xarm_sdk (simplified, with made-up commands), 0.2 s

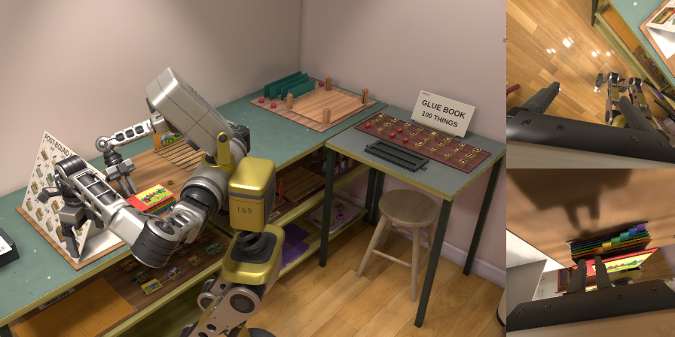R 456 -157 75, -57 32 -76, -50 -86 1, 16. L 271 379 329, 0 0 -100, 0 -100 0, 110. Base. Camera -422 1243 1185, 23 -81 -54, -96 -27 -1
right.set_servo_cartesian([455.9, -156.6, 75.3, 178.9, 40.8, -31.0])
right.set_gripper_position(126)
left.set_servo_cartesian([271.1, 378.5, 329.1, 180.0, 0.0, 0.1])
left.set_gripper_position(850)
base.move(0.0, 0.0, 0.0)

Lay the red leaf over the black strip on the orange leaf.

right.set_servo_cartesian([455.9, -156.6, 65.3, 179.0, 40.7, -30.9])
right.set_gripper_position(103)
